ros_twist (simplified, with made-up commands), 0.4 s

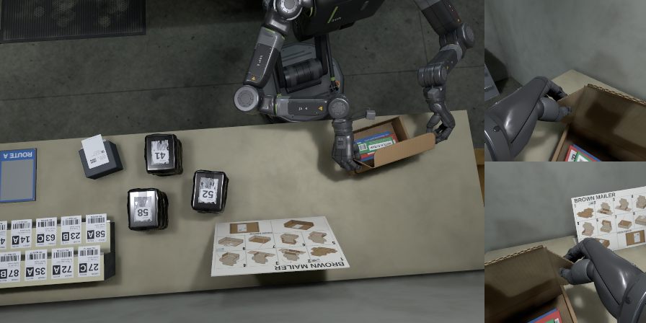R 595 -135 170, 56 46 -69, 74 -66 15, 0, tips 15 41 124, 21 55 126, 5 52 125, -13 49 122, -28 50 109. L 592 130 172, 57 -45 -69, -72 -67 -16, 0, tips 15 -42 124, 21 -56 126, 5 -54 125, -13 -50 121, -28 -51 109. Base. Camera 640 -563 1339, -15 4 -99, 30 95 0

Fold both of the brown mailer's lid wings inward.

right_twist: {linear: {x: -0.017, y: 0.044, z: -0.006}, angular: {x: 0.06, y: -0.10, z: -0.56}}
right_gripper: {position: 0.000}
right_thumb: {thumb_x: 0.000, thumb_y: 0.000, thumb_z: 0.000}
right_index: {index_x: 0.001, index_y: -0.003, index_z: -0.004}
right_middle: {middle_x: 0.000, middle_y: -0.003, middle_z: -0.002}
right_ring: {ring_x: -0.002, ring_y: 0.000, ring_z: 0.000}
right_little: {little_x: 0.000, little_y: 0.000, little_z: 0.000}
left_twist: {linear: {x: -0.017, y: -0.046, z: -0.006}, angular: {x: -0.06, y: -0.09, z: 0.56}}
left_gripper: {position: 0.000}
left_thumb: {thumb_x: 0.000, thumb_y: 0.000, thumb_z: 0.000}
left_index: {index_x: 0.000, index_y: 0.004, index_z: -0.002}
left_middle: {middle_x: 0.000, middle_y: 0.000, middle_z: 0.000}
left_ring: {ring_x: 0.000, ring_y: 0.000, ring_z: 0.000}
left_little: {little_x: 0.000, little_y: 0.000, little_z: 0.000}
cmd_vel: {linear: {x: 0.000, y: 0.000}, angular: {z: 0.000}}
